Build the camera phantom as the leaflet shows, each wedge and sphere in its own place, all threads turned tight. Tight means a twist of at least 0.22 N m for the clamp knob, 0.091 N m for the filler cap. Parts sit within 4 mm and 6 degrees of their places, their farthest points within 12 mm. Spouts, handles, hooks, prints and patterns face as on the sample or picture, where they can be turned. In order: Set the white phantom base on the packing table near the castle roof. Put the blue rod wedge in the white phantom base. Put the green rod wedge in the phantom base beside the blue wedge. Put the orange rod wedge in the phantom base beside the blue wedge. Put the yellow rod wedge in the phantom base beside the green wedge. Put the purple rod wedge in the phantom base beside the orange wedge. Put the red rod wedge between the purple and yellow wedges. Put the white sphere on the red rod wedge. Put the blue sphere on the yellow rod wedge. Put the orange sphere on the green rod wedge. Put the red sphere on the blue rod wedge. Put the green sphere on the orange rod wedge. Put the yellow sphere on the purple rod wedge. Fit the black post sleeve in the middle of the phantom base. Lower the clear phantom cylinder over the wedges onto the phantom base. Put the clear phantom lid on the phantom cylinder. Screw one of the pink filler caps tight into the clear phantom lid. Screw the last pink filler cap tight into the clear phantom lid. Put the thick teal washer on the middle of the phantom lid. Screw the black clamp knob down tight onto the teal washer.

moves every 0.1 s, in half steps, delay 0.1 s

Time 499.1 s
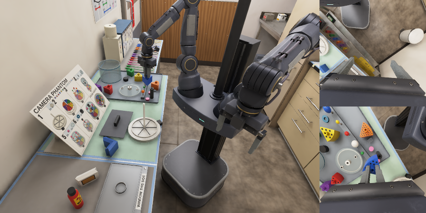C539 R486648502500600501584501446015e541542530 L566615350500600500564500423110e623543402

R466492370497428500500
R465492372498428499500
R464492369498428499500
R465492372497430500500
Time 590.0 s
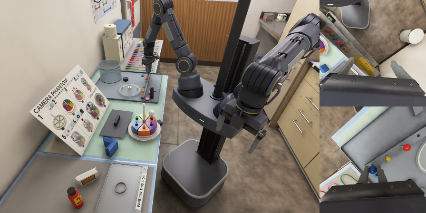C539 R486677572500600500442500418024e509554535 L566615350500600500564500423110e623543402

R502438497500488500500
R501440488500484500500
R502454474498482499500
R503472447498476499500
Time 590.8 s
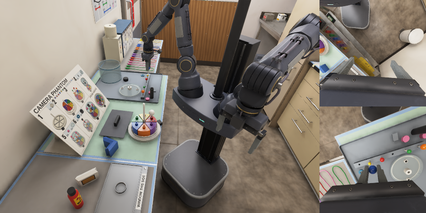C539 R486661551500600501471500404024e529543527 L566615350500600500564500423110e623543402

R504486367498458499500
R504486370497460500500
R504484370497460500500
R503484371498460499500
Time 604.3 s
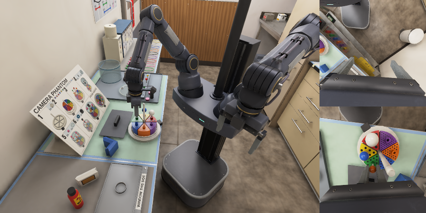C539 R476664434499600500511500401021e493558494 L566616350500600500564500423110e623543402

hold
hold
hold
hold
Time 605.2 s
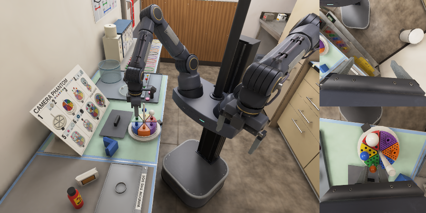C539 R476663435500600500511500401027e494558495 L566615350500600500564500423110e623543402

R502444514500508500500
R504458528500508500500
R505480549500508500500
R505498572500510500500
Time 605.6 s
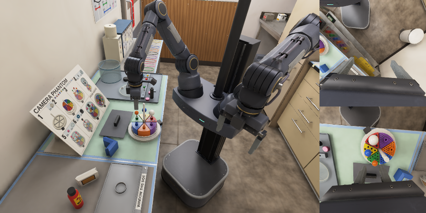C539 R477652437499600500505500400037e499553501 L566615350500600500564500423110e623543402

R505508595500512500500
R506510613500512500500
R508512622500514500500
R508514624500516500500
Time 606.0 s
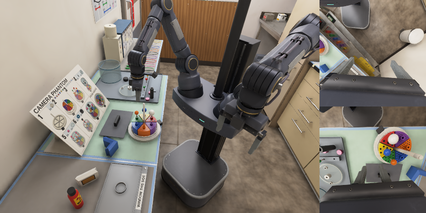C539 R478653457499600500496500400037e508548513 L566615350500600500564500423110e623543402

R508514627500516500500
R508514627501514498500
R508514624501514498500
R508514627500514500500
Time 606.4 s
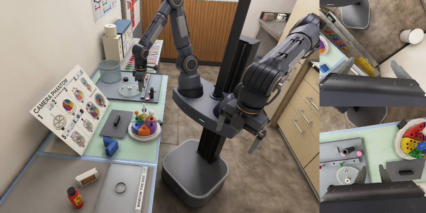C539 R480657488500600500484500401037e525544526 L566615350500600500564500423110e623543402

R510512626502514501500
R508512627502516501500
R508514627501516498500
R508514627501514498500
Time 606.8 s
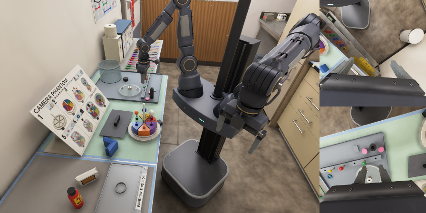C539 R482660515500600499472499404037e533543527 L566615350500600500564500423110e623543402

R507512616502512501500
R505510602502512501500
R505510582503510500500
R502512560503508500500
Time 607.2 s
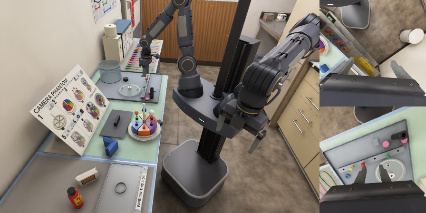C539 R484662537500600499464499407037e532543527 L566615350500600500564500423110e623543402

R502522534500506500500
R501534516500504500500
R499532504
R502522501
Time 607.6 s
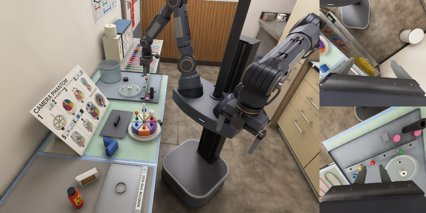C539 R484667546500600500460500408037e525544527 L566615350500600500564500423110e623543402

R503512500
hold
hold
hold
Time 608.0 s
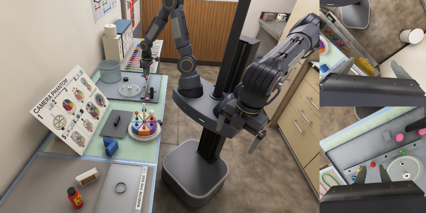C539 R484671546500600500460500409037e521546528 L566615350500600500564500423110e623543402

hold
R500506500500500500493
R500516500
R500526500
R501532498
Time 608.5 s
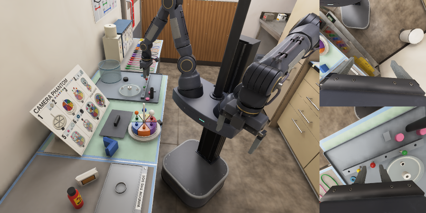C539 R484672546500600500460500408035e519546528 L566615350500600500564500423110e623543402

R502528501
R502518501
R502510501
hold
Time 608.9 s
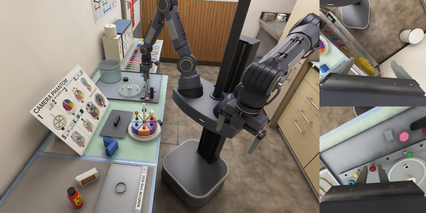C539 R484678545500600500460500409030e513549529 L566615350500600500564500423110e623543402

hold
R503498500500500500470
hold
hold
hold
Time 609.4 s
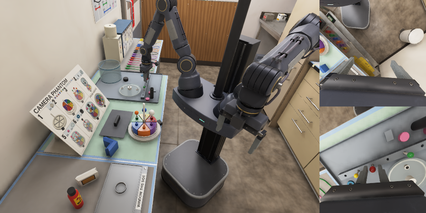C539 R484679545500600500460500409028e513549529 L566615350500600500564500423110e623543402

hold
hold
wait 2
R502488501
R502474501
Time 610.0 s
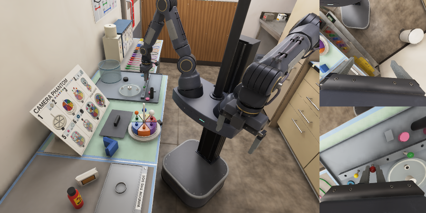C539 R484679545500600500460500409017e513549529 L566615350500600500564500423110e623543402

R502452501500496500500
R501438498500492500500
R501440488500486500500
R501454473500484500500
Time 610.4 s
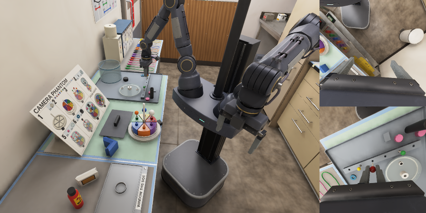C539 R484667544500600500465500406017e526544527 L566615350500600500564500423110e623543402

R499466449500480500500
R498478423500478500500
R497480399500474500500
R496478381498470499500
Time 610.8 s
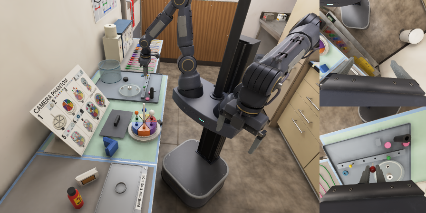C539 R483661532500600501479501402017e532543527 L566615350500600500564500423110e623543402

R496478374497468500500
R496478371497466500500
R497476369498466499500
R496476371498468499500
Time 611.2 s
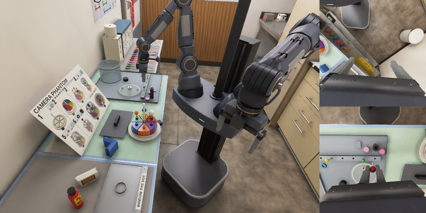C539 R481656504500600501503501400017e533543528 L566615350500600500564500423110e623543402

R496476371497468500500
R495476368497466500500
R495476368500466500500
R496478371500468500500e428520455
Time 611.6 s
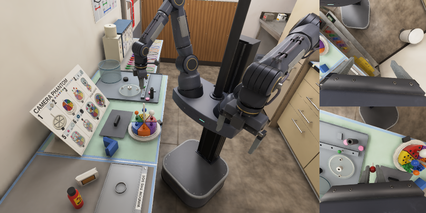C539 R479650472500600501531501405017e518545521 L566615350500600500564500423110e623543402

R496478374498468499500
R496476374498466499500
R496476374497466500500
R496478381499470502500
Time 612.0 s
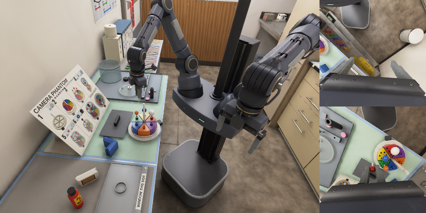C539 R478646447500600501551500414017e506549512 L566615350500600500564500423110e623543402

R498482398499474502500
R499490419499478502500
R499508446500480500500
R500526464498482499500
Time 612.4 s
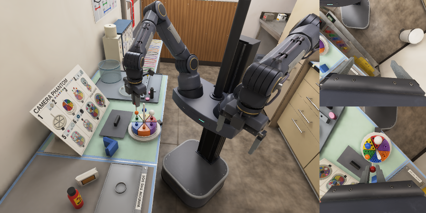C539 R477643426500600500566501425017e498555497 L566615350500600500564500423110e623543402

R499546482498482499500
R500558497499484502500
R500548503
R502528504500498500500
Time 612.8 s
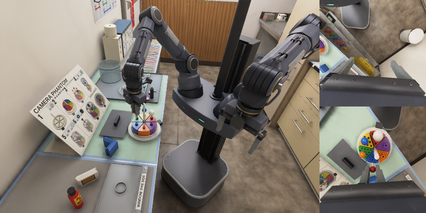C539 R477654422500600500575500434017e493559491 L566615350500600500564500423110e623543402

R502512504
R500506503
hold
hold
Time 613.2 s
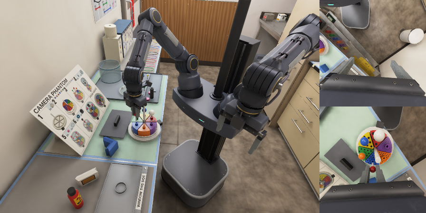C539 R477657423500600500575500434017e492561490 L566615350500600500564500423110e623543402

hold
R502506501
R503514502
R502516504
R500516503
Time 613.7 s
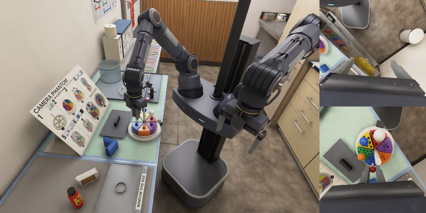C539 R477659423500600500575500434017e491561489 L566615350500600500564500423110e623543402

R502518501
R503520502
R500520503
R500518503
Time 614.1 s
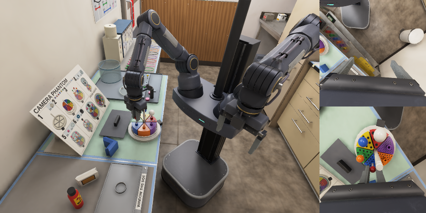C539 R477663423500600500575500434017e491562488 L566615350500600500564500423110e623543402

R500512503
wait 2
R500506503500500500510
R500506503500500500507
hold
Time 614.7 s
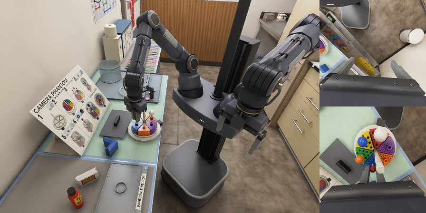C539 R477664423500600500575500434017e490563487 L566616350500600500564500423110e623543402

hold
hold
hold
hold
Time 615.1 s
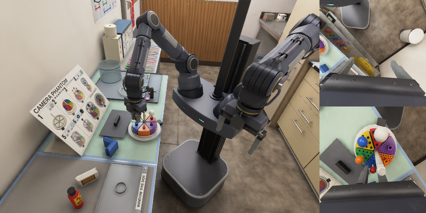C539 R477665423500600500575500434024e490563487 L566615350500600500564500423110e623543402

hold
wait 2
R502488501e497500508
R502472501
R500452503500508500500
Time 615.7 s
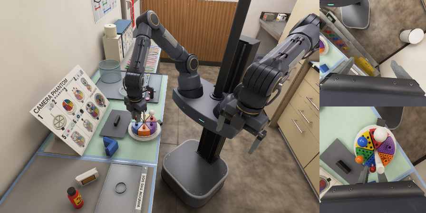C539 R477662423500600500575500434024e490563489 L566615350500600500564500423110e623543402

R500438503500516500510
R487444510500518500500
R471462521500518500500
R458486536500520500500
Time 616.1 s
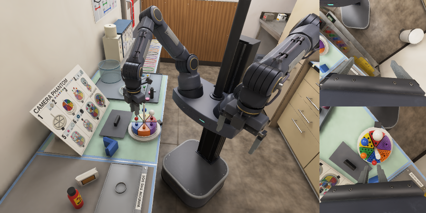C539 R475652424500600500568500427025e493559492 L566615350500600500564500423110e623543402

R449502549500522500500
R469510567500522500500
R491510584500524500500
R510512606500528500500
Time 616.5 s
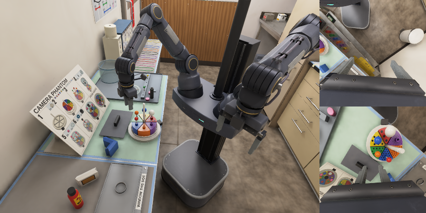C539 R467653436500600500555500416034e494557498 L566616350500600500564500423110e623543402

R518514625500532500500
R525516632500532500500
R525516632500532500500
R523516634500534500500
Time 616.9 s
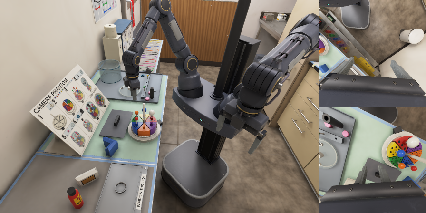C539 R472657467500600500530500405034e508549517 L566615350500600500564500423110e623543402

R523516634500534500500
R525516635500534500500
R523514634501534498500
R523514628503532500500
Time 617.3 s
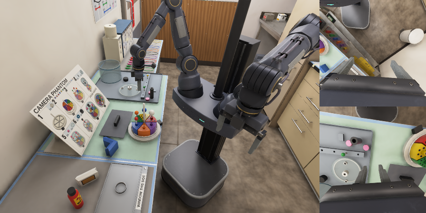C539 R476660492500600499508499400034e519546524 L566615350500600500564500423110e623543402

R521514614502530501500
R517510593500524500500
R511510571500518500500
R507522543503514500500
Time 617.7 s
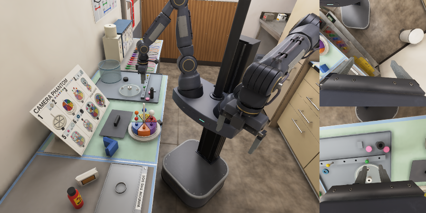C539 R481663515500600499487499401034e529544527 L566615350500600500564500423110e623543402

R504534521503512500500
R502532507
R502524501
R503514500
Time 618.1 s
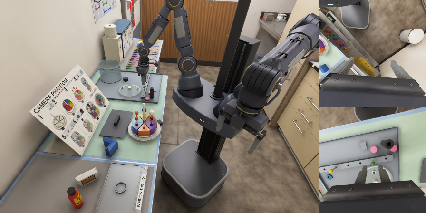C539 R481669519500600500481500402034e524545527 L566615350500600500564500423110e623543402

R500506500
hold
hold
hold
R502506501500500500493
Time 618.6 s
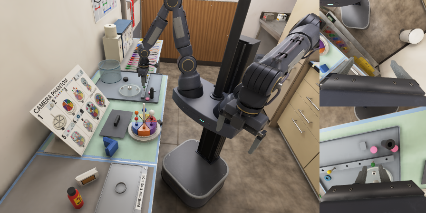C539 R481671519500600500481500402034e521545527 L566615350500600500564500423110e623543402

R503514500
R501524498
R500532500
R502528501499500502500
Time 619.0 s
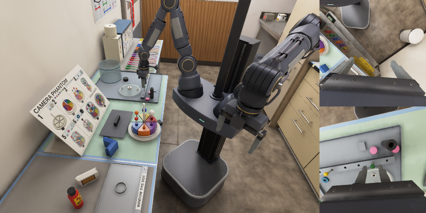C539 R481676518500600500481500402027e516548527 L566615350500600500564500423110e623543402

R502520501
hold
hold
R502498501500500500473
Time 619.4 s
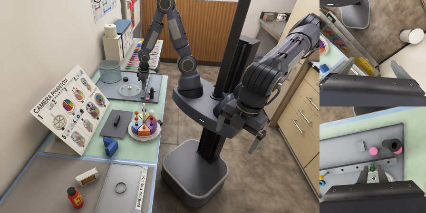C539 R481679518500600500481500402027e513549526 L566615350500600500564500423110e623543402

hold
R503500500
hold
hold
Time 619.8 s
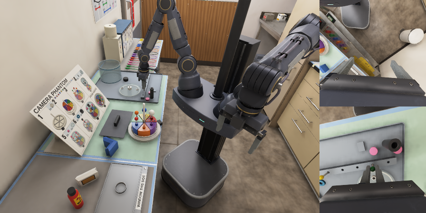C539 R481679518500600500481500402014e513549526 L566615350500600500564500423110e623543402

hold
R502488501
R502474501
R502452501500496500500
R503438500500490500500
